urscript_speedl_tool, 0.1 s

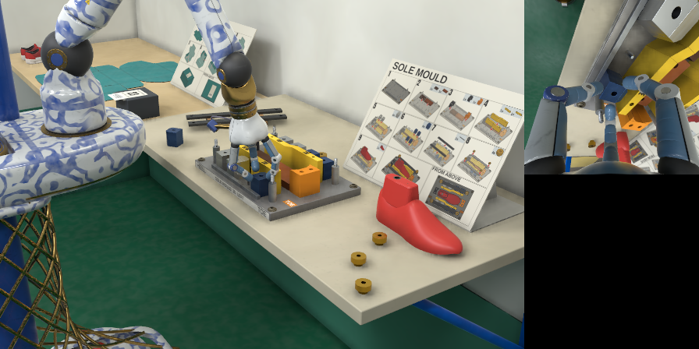R -19 594 1384, 17 98 11, 83 -21 52, 38, tips 0 -22 143, 27 11 145, -28 13 145. Base. Camera 1487, -1 40 92, 100 1 0

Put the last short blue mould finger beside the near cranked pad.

speedl(in_tool([0.107, 0.033, -0.128, 0.03, 0.03, -0.20]), a=5)
rq_move(165)
set_thumb([0.000, -0.025, 0.007])
set_index([0.006, 0.012, 0.001])
set_middle([0.000, 0.000, 0.000])
set_base([0.000, 0.000, 0.00])
